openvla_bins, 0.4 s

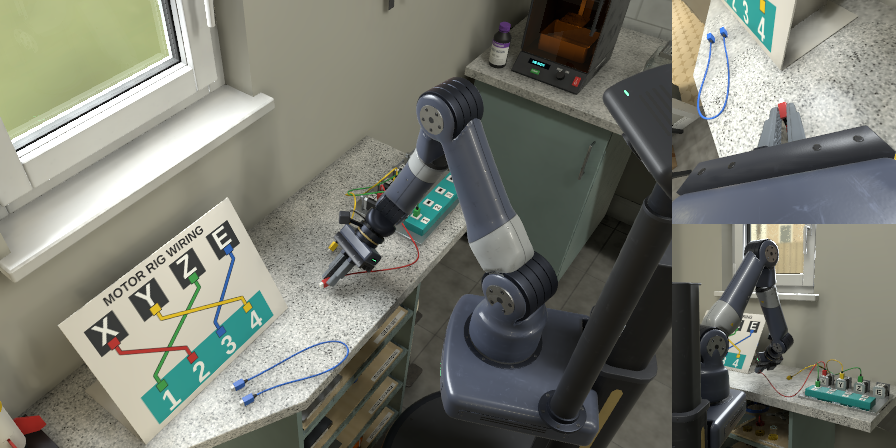R -13 125 1476, -65 74 18, -51 -60 61, 11. Base. Camera 1180, 0 -71 -71

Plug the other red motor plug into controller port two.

131 81 74 91 171 128 0 128 128 128
